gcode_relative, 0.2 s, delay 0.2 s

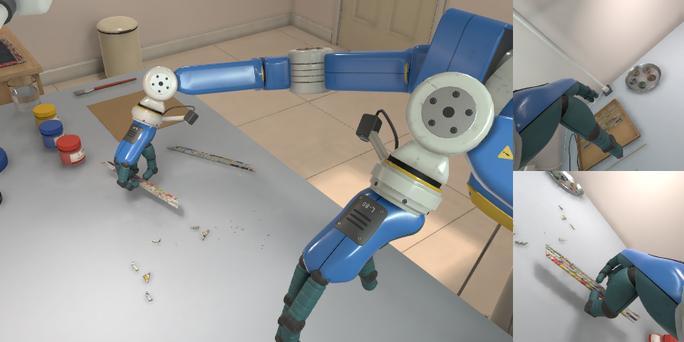R 555 -630 39, 0 0 -100, 97 26 0, 10, tips 17 25 107, 19 57 108, 7 44 65. L 611 -24 279, 0 0 -100, -100 0 0, 96, tips 15 12 123, 21 -106 124, 4 -106 125. Camera 878 190 692, -50 -64 -59, -79 61 1

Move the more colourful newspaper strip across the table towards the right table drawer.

T1 G91 G1 X3.2 Y-11.6 Z-9.7 A0.4 B0.2 C-4.9 S6.7
